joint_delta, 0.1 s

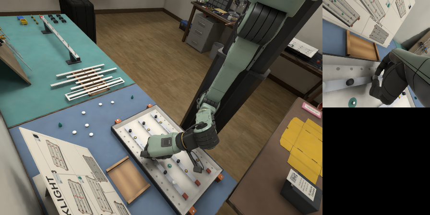R joints -18 -8 125 -42 -103 45, 442 -24 827, -12 -18 -98, 69 -73 5, 2, tips 22 39 129, 25 69 131, 8 52 85, -13 49 75. Torso joints 623. Base. Camera 775 105 1469, -63 -32 -70, -63 74 23

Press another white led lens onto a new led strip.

R500495489502513510498t500502499i500497499m500500499r500500500 B500500500
